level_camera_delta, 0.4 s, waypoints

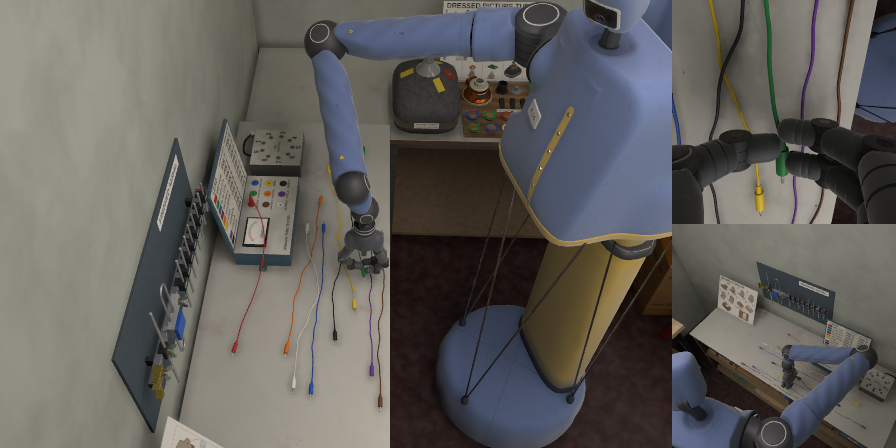R 54 1658 1195, 0 100 -1, 100 0 -4, 0, tips 0 -14 158, 15 4 160, -15 12 160. Base. Camera 2503, -1 77 64, 100 2 0

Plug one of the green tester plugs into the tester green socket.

R497426486481538492500t500513493i500490494m500488494 B500500500
